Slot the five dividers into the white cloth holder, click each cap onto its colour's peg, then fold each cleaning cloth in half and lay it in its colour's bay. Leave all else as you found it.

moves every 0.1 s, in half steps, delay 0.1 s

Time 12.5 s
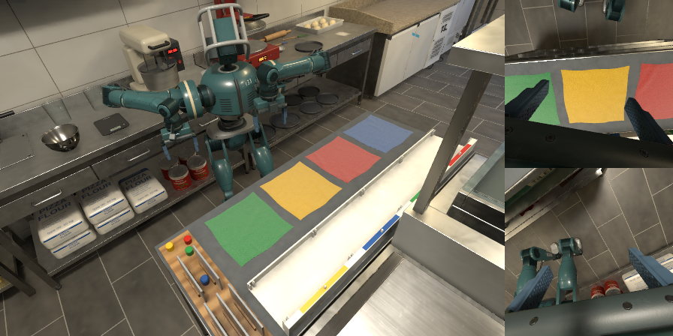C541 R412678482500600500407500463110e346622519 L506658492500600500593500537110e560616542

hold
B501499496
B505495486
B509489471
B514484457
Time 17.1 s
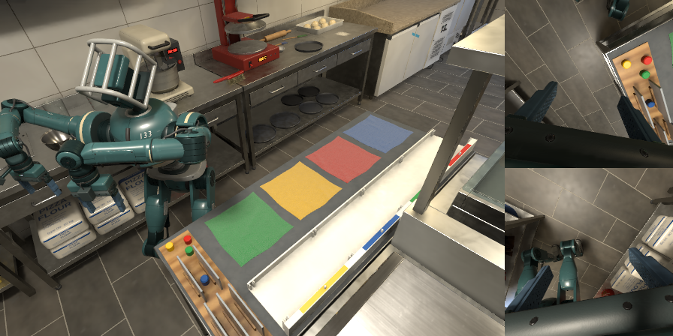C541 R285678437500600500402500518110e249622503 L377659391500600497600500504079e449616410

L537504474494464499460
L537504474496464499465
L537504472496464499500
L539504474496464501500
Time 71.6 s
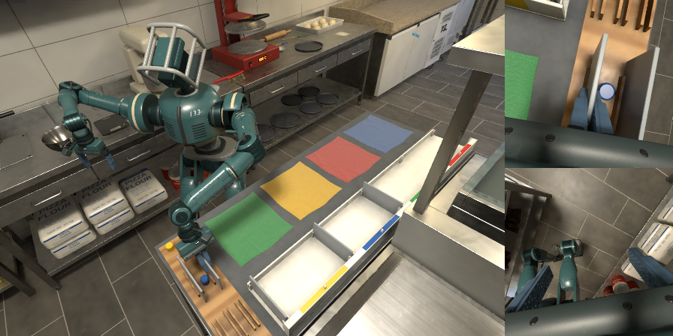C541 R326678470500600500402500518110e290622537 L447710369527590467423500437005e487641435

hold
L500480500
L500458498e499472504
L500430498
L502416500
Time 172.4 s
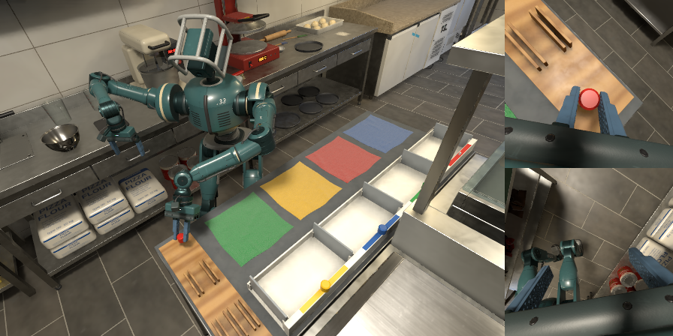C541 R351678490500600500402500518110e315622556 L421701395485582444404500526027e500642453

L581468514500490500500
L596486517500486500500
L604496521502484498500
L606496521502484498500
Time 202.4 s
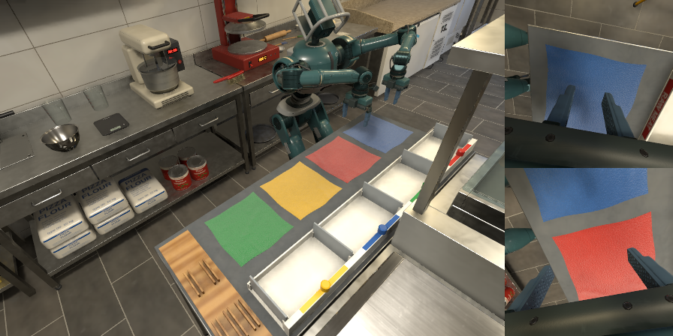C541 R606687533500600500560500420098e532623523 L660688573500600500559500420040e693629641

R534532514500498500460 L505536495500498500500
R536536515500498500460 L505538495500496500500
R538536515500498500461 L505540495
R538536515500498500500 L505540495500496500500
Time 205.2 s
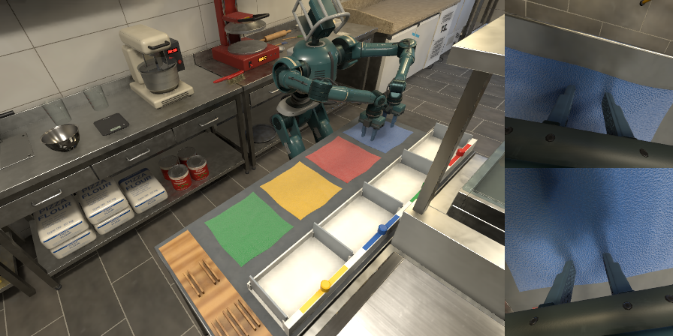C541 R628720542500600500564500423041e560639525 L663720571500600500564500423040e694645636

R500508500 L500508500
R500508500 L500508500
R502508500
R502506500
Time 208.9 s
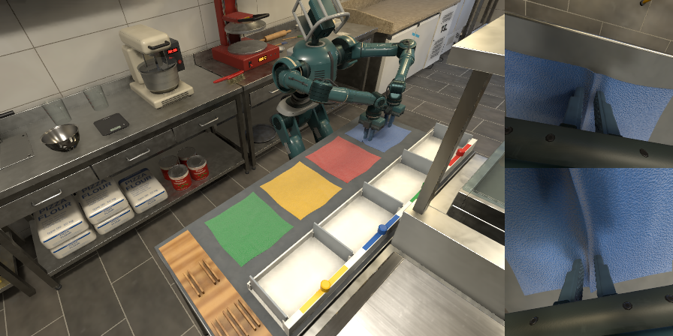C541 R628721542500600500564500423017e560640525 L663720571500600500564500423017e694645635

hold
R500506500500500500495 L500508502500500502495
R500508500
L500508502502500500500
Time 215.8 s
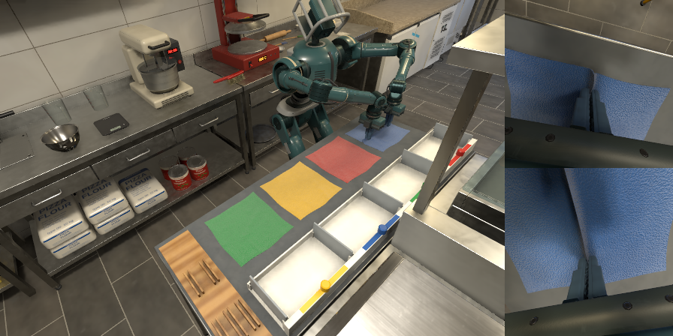C541 R628719542500600501564500423002e559639525 L663718571500600500564500423002e694644636

R500460500498500500500 L500460500
R500462500 L502460500
R500460500 L502460498
R498460500 L500460500502502500500
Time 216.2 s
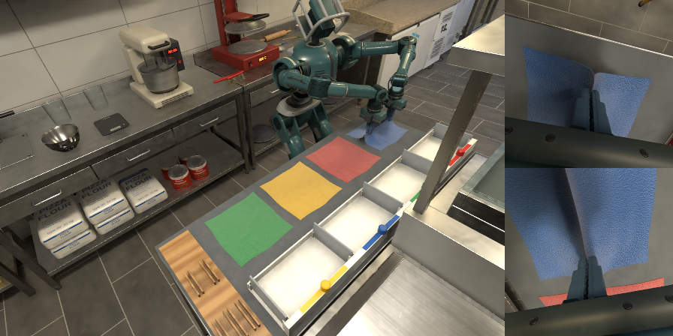C541 R628710542500600500564500423002e558635525 L663710571500600500564500423002e694640637

R498462500500500502500 L500462500
R500462500 L500462500
R502462500 L502462500
R500460498 L502460498
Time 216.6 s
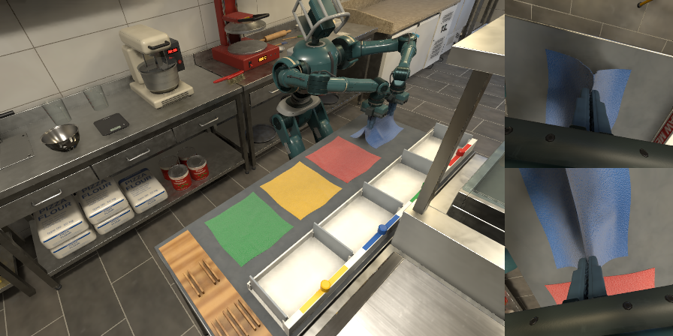C541 R628702542500600500564500423002e557631526 L663701571499600501563501423002e694637638

R501460496 L503460496
R503462494 L503462496
R505464495 L505462495
R507464493 L508462491
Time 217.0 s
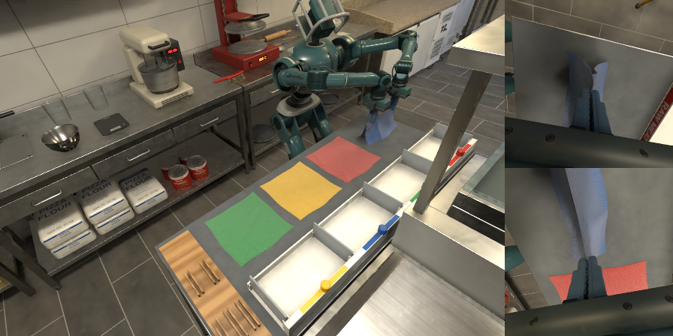C541 R629694541500600500564500423002e557627527 L663693570499600501563501422002e693634638

R508462491 L508462491
R508462491 L508464491
R506462491 L508464491500500498500
R506462491 L506464491
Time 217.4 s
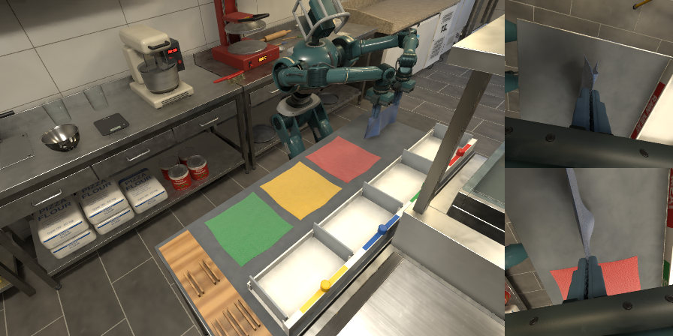C541 R630686540500600500564500423002e557624528 L665685568500600501563501423002e692631637

R505468493 L506468491
R505478495 L505476495
L503488496
hold
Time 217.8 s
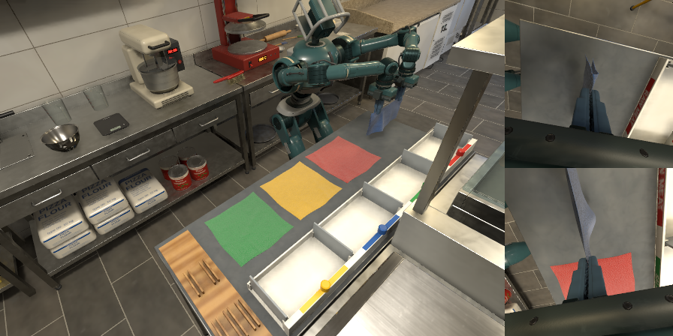C541 R631681538500600500564500423002e557623529 L666680567500600501563501423002e691629637

R500500500 L500500500
hold
hold
hold
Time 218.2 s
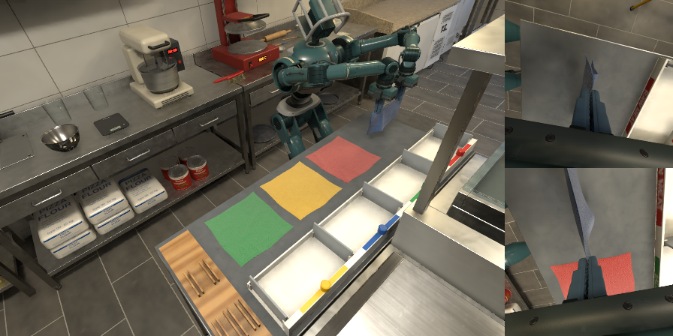C541 R631681538500600500564500423002e557622529 L666680567500600501563501423002e691629637

hold
hold
hold
hold
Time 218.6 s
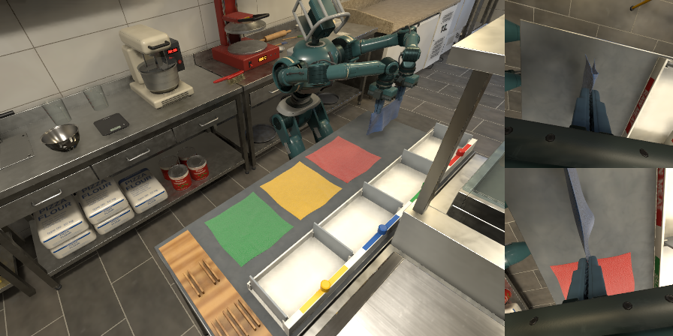C541 R631681538500600500564500423002e558622529 L666680567500600501563501423002e691629637

hold
hold
B500499500
B500496500
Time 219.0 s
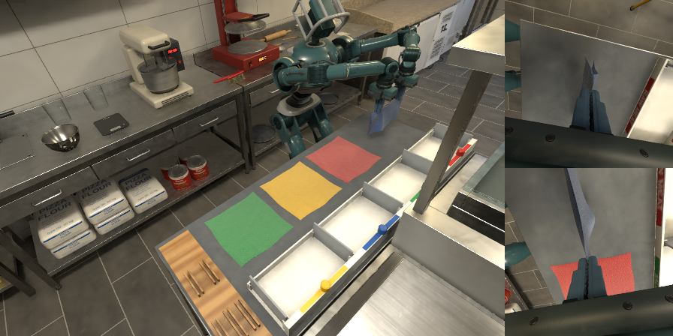C541 R631681538500600500564500423002e557622529 L666680567500600501563501423002e691629637

B500493500
B500491501
B500488501
B500486501
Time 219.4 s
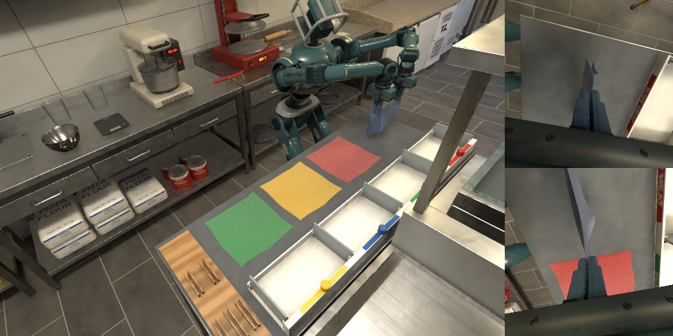C541 R629681536500600500564500423002e555622527 L663680565500600501563501423002e688629635

B500483501
B500481501
B500478501
B500476501
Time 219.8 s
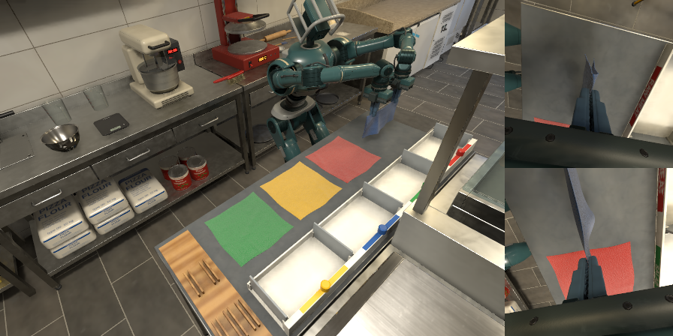C541 R623681532500600500564500423002e549622522 L657680560500600501564501423002e682629630

B500474501
B500472501
B500470502
B501468502
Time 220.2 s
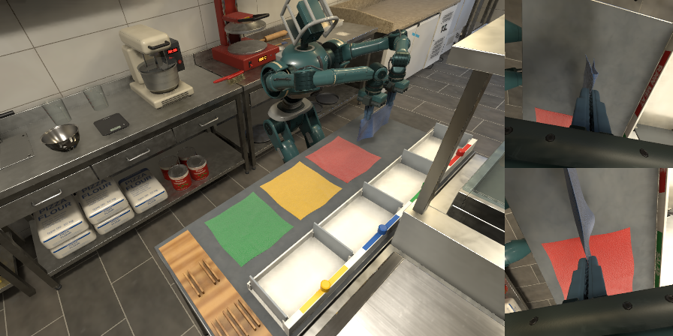C541 R614681525500600500564500423002e540622515 L648680554500600501564501423002e672629624

B501467502
B500466502
B500464502
B500462502
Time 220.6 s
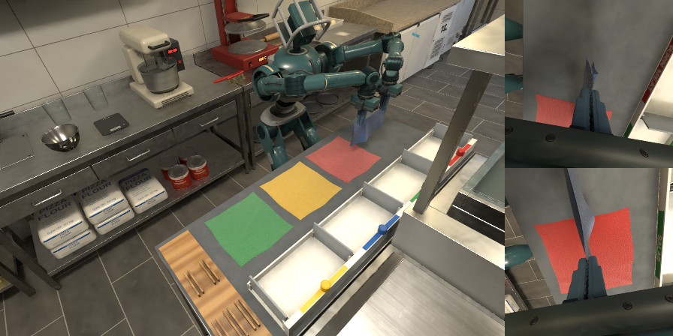C541 R603681517500600500565500424002e529623506 L637680546500600501564501423002e661629616

B500461502
B500460502
B500460502
B500459502
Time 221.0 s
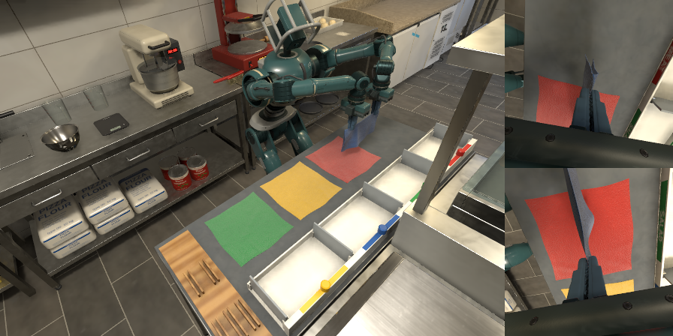C541 R590681507500600500565500424002e517622496 L625680536500600501565501424002e648629607

B500459502
B501458502
B501458502
B500458502
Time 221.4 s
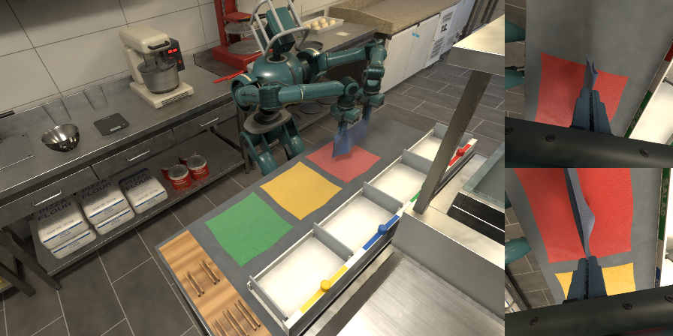C541 R577681497500600500566500425002e504622485 L611680526500600501565501424002e634629596

B500458502
B500459502
B500459502
B500460502
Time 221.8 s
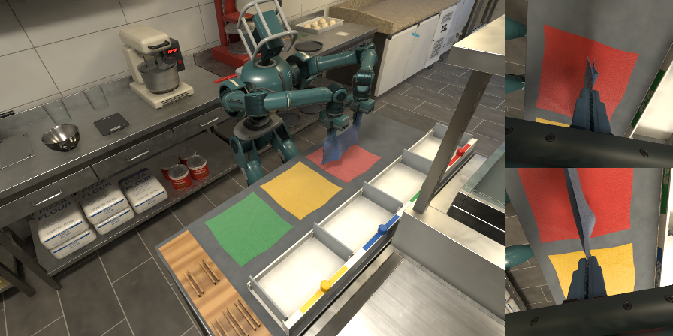C541 R564681486500600500566500425002e491622475 L598680516500600501566501425002e621629587

B501461502
B501462502
B500463502
B500464502
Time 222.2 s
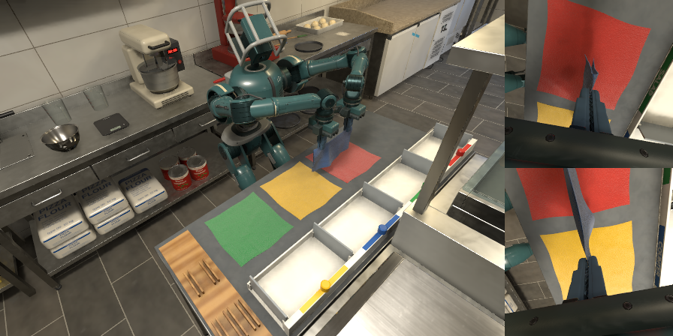C541 R553681477500600500566500425002e479623465 L586680506500600501566501425002e608629577

B500466502
B500467502
B500469502
B500471502
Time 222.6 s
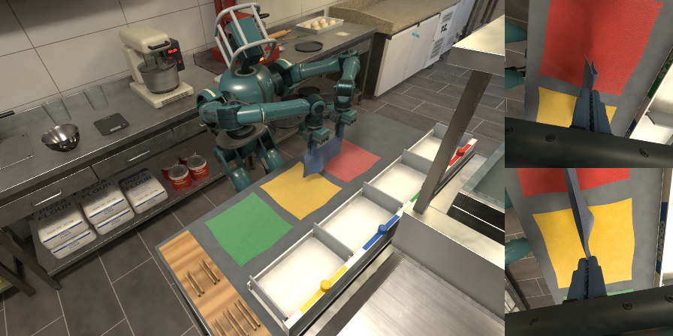C541 R542681468500600500567500426002e469623456 L576680498500600501567501425002e597629569

B500473501
B500475501
B500478501
B500480501
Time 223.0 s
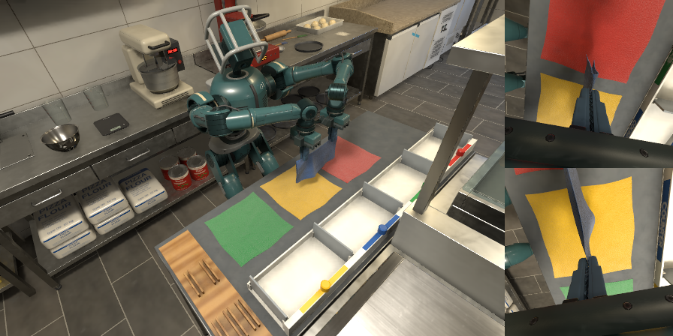C541 R534681462500600500567500426002e461622449 L567680492500600501567501426002e589629563

B500482501
B501484501
B501487501
B500490501
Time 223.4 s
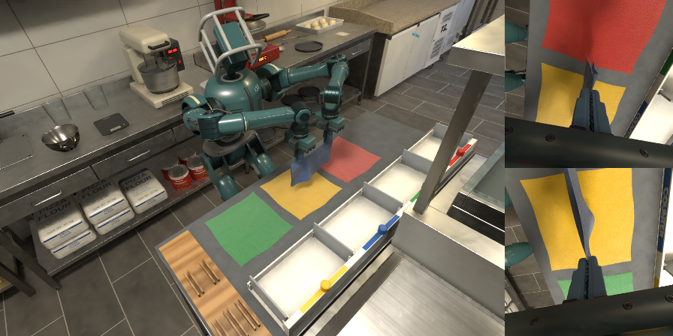C541 R529681458500600500567500426002e456622445 L563680488500600501567501426002e584629559

B500492500
B500495500
hold
hold
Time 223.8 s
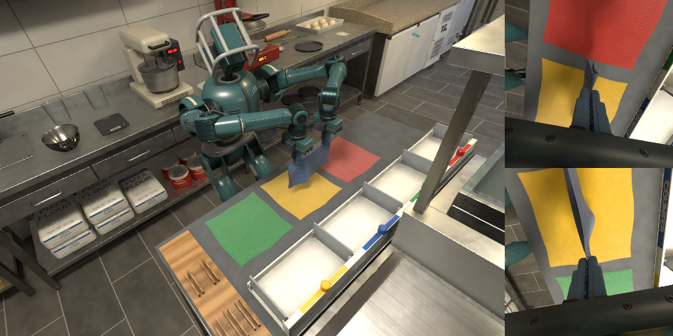C541 R528681456500600500567500426002e454623443 L561680486500600501567501426002e582629558

hold
hold
hold
hold
hold
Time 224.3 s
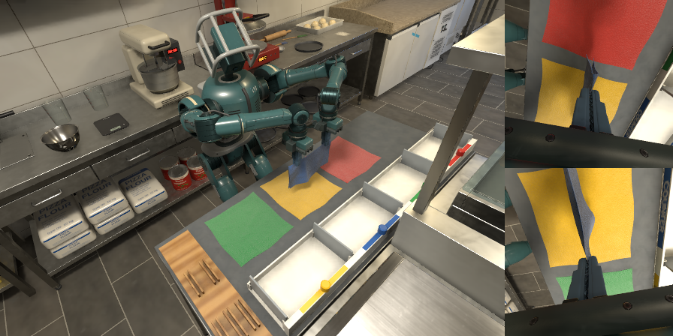C541 R528681456500600500567500426002e455622444 L561680487500600501567501426002e582629558

hold
hold
R504498491496500497500 L504498491498500498500
R506494479495500495500 L506496479495500495500
R510492465491502492500 L510492465491502492500
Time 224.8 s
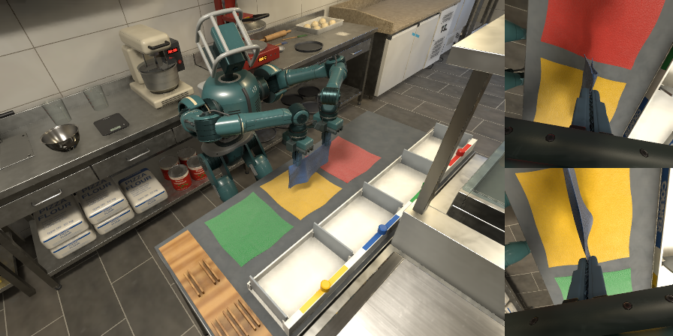C541 R529680455501600498567498426002e454622443 L562680485501600499567498426002e582628557

R514492458490502490500 L514490456487502492500
R514490454488502490500 L515490452488502490500
R514488454488502490500 L514490454488502490500
R514488454488502490500 L514490454488502490500
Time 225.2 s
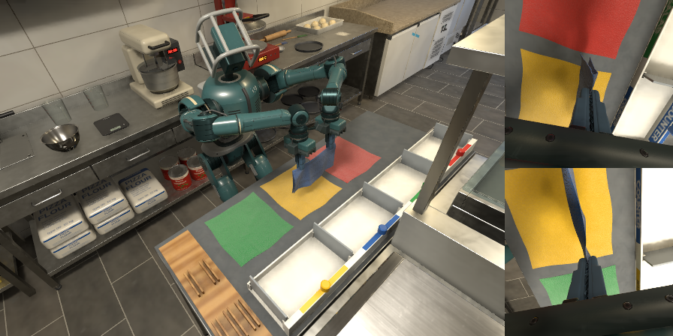C541 R531678445508599490566487426002e453622443 L565678475508599491565488425002e580627552

R514490454488502490500 L515490452488502490500
R514490454488502488500 L514490454488502490500
R514490454488502488500 L514490454487502492500
R514488456488502490500 L514490454487502492500
